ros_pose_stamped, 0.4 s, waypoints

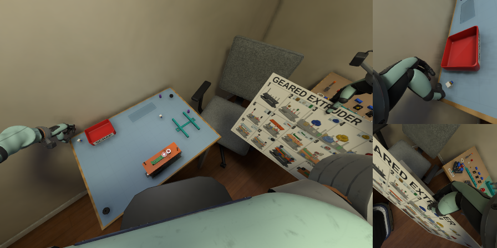R 253 -518 342, -29 41 -87, 50 -71 -50, 0, tips 13 33 103, 18 42 104, 4 43 104. L 516 462 62, 0 -1 -100, -95 31 0, 14, tips 14 -21 90, 14 -58 92, 5 -36 62. Base. Head -13 54. Camera 96 -16 677, 51 -13 -85, -22 -98 1
right_pose: {position: {x: 0.2533, y: -0.5180, z: 0.3421}, orientation: {x: -0.920, y: -0.293, z: 0.077, w: 0.247}}
right_gripper: {position: 0.0000}
right_thumb: {thumb_x: 0.0130, thumb_y: 0.0332, thumb_z: 0.1035}
right_index: {index_x: 0.0182, index_y: 0.0424, index_z: 0.1045}
right_middle: {middle_x: 0.0039, middle_y: 0.0429, middle_z: 0.1035}
left_pose: {position: {x: 0.5165, y: 0.4625, z: 0.0618}, orientation: {x: 0.586, y: -0.810, z: 0.003, w: 0.002}}
left_gripper: {position: 0.0139}
left_thumb: {thumb_x: 0.0144, thumb_y: -0.0207, thumb_z: 0.0905}
left_index: {index_x: 0.0141, index_y: -0.0582, index_z: 0.0919}
left_middle: {middle_x: 0.0051, middle_y: -0.0360, middle_z: 0.0621}
base: {forward: 0.0000, left: 0.0000, turn_left: 0.000}
head: {pan: -0.221, tilt: 0.950}

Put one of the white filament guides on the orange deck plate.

right_pose: {position: {x: 0.2533, y: -0.5181, z: 0.3427}, orientation: {x: -0.920, y: -0.292, z: 0.078, w: 0.249}}
right_thumb: {thumb_x: 0.0185, thumb_y: 0.0692, thumb_z: 0.0794}
right_index: {index_x: 0.0150, index_y: 0.0216, index_z: 0.0919}
right_middle: {middle_x: 0.0043, middle_y: 0.0292, middle_z: 0.0948}
left_pose: {position: {x: 0.5167, y: 0.4624, z: 0.0233}, orientation: {x: 0.587, y: -0.810, z: 0.002, w: -0.001}}
left_gripper: {position: 0.0146}
left_thumb: {thumb_x: 0.0146, thumb_y: -0.0205, thumb_z: 0.0905}
left_index: {index_x: 0.0141, index_y: -0.0583, index_z: 0.0923}
left_middle: {middle_x: 0.0051, middle_y: -0.0365, middle_z: 0.0626}
base: {forward: 0.0000, left: -0.0001, turn_left: 0.000}
head: {pan: -0.222, tilt: 0.948}
